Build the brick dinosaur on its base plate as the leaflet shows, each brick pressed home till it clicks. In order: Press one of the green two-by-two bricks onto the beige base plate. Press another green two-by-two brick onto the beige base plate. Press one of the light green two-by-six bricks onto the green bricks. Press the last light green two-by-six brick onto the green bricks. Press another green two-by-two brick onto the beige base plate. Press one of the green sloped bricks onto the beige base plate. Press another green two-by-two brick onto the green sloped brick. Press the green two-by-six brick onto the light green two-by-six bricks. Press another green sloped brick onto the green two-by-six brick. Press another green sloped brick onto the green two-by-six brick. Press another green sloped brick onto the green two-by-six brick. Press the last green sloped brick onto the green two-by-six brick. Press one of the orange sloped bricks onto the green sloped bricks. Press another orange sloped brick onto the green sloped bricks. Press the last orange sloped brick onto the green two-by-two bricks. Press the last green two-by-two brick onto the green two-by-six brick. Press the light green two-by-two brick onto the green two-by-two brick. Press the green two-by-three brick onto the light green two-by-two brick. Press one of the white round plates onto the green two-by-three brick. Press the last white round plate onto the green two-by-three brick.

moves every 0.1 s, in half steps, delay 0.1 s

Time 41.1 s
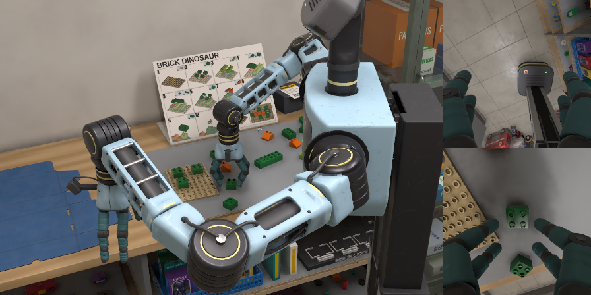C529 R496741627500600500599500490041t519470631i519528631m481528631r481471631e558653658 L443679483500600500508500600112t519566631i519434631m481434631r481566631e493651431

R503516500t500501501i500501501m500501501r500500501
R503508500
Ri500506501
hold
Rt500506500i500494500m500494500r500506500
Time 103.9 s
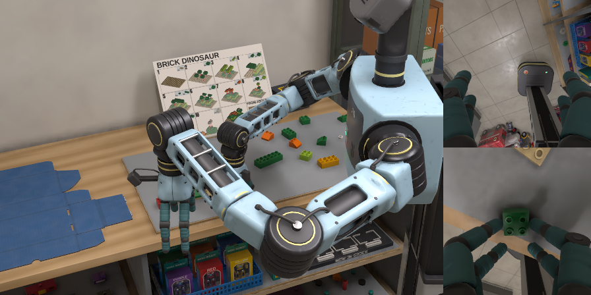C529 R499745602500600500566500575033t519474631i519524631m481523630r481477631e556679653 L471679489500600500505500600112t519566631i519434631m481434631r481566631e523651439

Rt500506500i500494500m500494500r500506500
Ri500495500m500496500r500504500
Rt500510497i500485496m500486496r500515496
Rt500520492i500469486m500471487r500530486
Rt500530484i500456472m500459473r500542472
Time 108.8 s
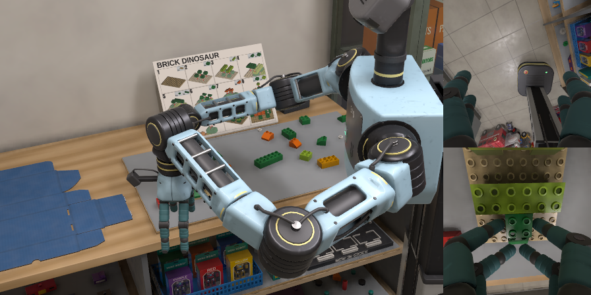C529 R470740623504600504596495529037t519475630i519528631m481513627r481488627e541678644 L471679489500600500505500600112t519566631i519434631m481434631r481566631e523651439

R504458499i500501500m500512503r500488503e499494501
R508428503500504500500t500501500i500499500r500492502
R518402513500512500500t500500501m500506501r500494501
R546388536499530501500
R580390562499548501500t500499500
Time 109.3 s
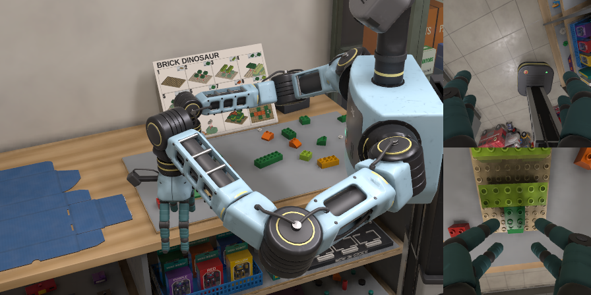C529 R471728624504600503596496526043t519471631i519530631m481528631r481472631e542676646 L471679489500600500505500600112t519566631i519434631m481434631r481566631e523651439

R614414587499568501500
R636444604499582501500
R649476614499592501500
R653502616499596501500
R655534614500596500500
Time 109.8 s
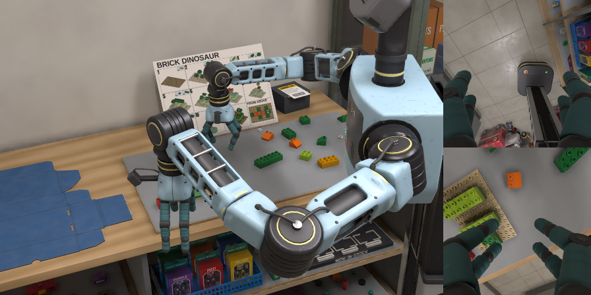C529 R493715642501600501597499477044t519470631i519530631m481530631r481470631e563665663 L471679489500600500505500600112t519566631i519434631m481434631r481566631e523651439

R652562612500596500500
R642586604500590500500e567348496
R625596596501580501500
R594588573501560501500
R565572549501538501500
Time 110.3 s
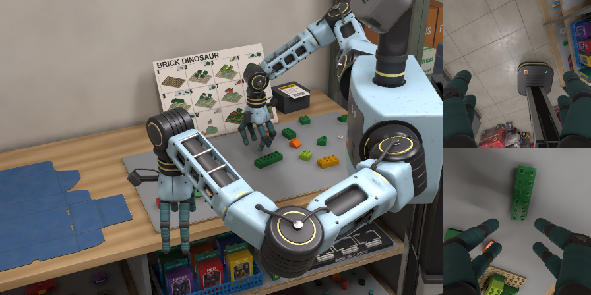C529 R520730663500600500567500426044t519470631i519530631m481530631r481470631e583633668 L471679489500600500505500600112t519566631i519434631m481434631r481566631e523651439

R537546523500520500500
R518522510
hold
hold
hold
hold
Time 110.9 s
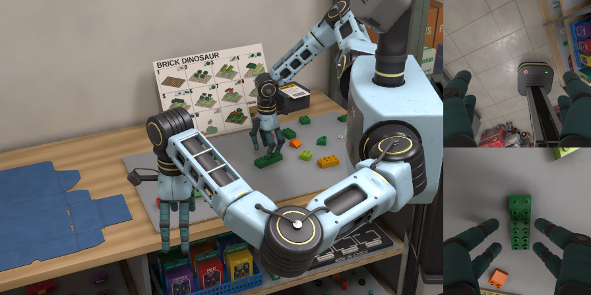C529 R526737667500600500557500418044t519470631i519530631m481530631r481470631e584632667 L471679489500600500505500600112t519566631i519434631m481434631r481566631e522651439

hold
hold
R500498497
hold
R501498496
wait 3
R507502496501500501500
R511506494
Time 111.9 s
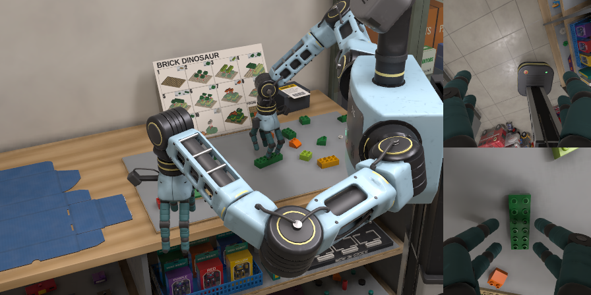C529 R526737667500600500558500418044t519470631i519530631m481530631r481470631e584632667 L471679489500600500505500600112t519566631i519434631m481434631r481566631e523651439

R511516494
R510524496500498500500i500499500m500499500r500501500
R506532497t500505499i500492498m500492498r500508498
R503534497t500504500i500496500m500496500r500504500
R501528499t500510498i500485496m500485496r500515496
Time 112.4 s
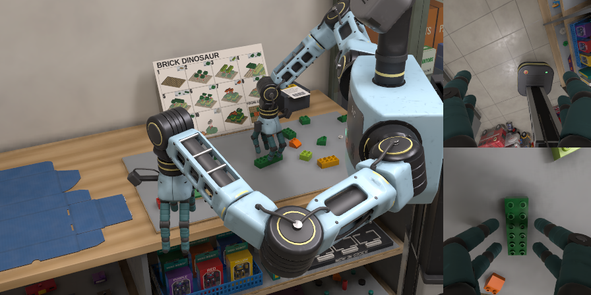C529 R527741666500600500558500419042t519470631i519528631m481528631r481472631e583633668 L471679489500600500505500600112t519566631i519434631m481434631r481566631e523651439

R501518499t500501501i500501501m500501501r500499501
Rm500502501
Rm500505502r500495502
Rm500503501
Rt500506500i500494500m500494500r500505500
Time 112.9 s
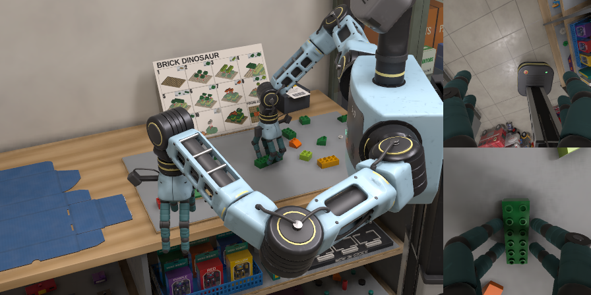C529 R527745666500600500558500419034t519475631i519525631m481524631r481475631e583637668 L471679489500600500505500600112t519566631i519434631m481434631r481566631e523651439

Rt500505499i500495499m500495499r500505499
Rt500514496i500479493m500479493r500521493
Rt500502499i500498499m500498499r500502499
Rt500514495i500479492m500479492r500520492
Rt500525489i500463481m500464481r500536481
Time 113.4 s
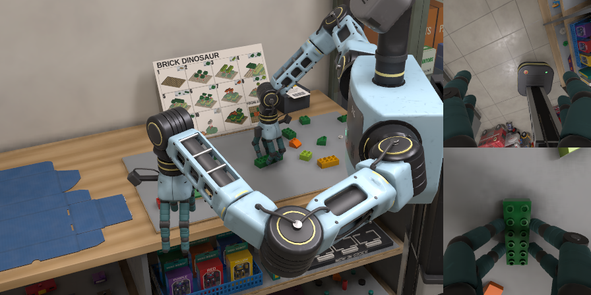C529 R527745666500600500558500419027t519479631i519522631m481521631r481478631e583637668 L471679489500600500505500600112t519566631i519434631m481434631r481566631e523651439

Rt500532483i500454470m500455470r500545471
hold
hold
R501484499t500530484
R496466496500496500500
